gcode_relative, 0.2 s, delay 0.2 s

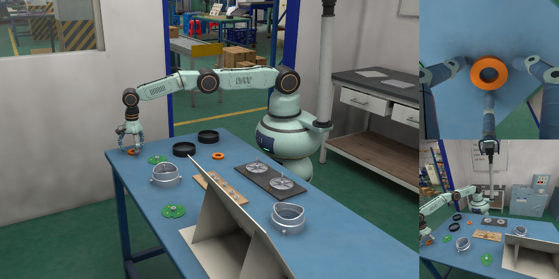R 688 -202 21, 4 0 -100, -1 -100 0, 72, tips 0 -44 146, 38 22 146, -38 22 146. Base. Camera 1127 1366 749, -44 -81 -39, -88 48 0

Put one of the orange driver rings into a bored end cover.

G91 G1 X0.0 Y0.0 Z0.0 A0.0 B0.0 C0.0 S71.2
M100 (thumb) 0.0 2.7 -0.1
M100 (index) -2.1 -1.1 0.0
M100 (middle) 2.2 -1.1 0.0
